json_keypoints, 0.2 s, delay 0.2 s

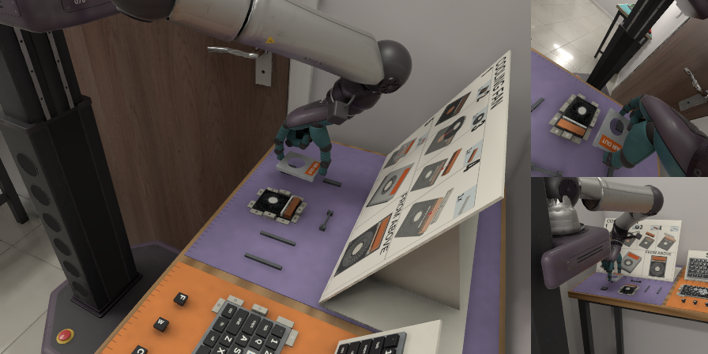R 497 102 60, -1 1 -100, -100 2 1, 49, tips 15 3 124, 15 90 125, 7 44 70, -10 41 61, -21 40 56. Base. Camera 733 -473 498, -38 70 -61, 87 49 2
{"arm": {"points": [497.8, 101.5, 180.0, 531.5, 101.3, 59.7, 462.1, 103.0, 60.3], "thumb": [15.0, 2.5, 124.2], "index": [15.1, 90.1, 125.1], "middle": [6.6, 43.9, 69.7], "ring": [-9.6, 41.1, 61.5], "little": [-20.9, 40.1, 55.5]}, "base": [0.0, 0.0, 0.000]}

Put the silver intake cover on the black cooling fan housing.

{"arm": {"points": [488.8, 30.5, 155.9, 514.8, 31.6, 35.6, 460.3, 28.6, 36.2], "thumb": [15.2, 7.2, 124.9], "index": [15.3, 86.2, 125.5], "middle": [6.5, 43.9, 70.5], "ring": [-9.8, 40.3, 62.0], "little": [-20.6, 40.1, 55.5]}, "base": [-0.1, 0.1, 0.000]}
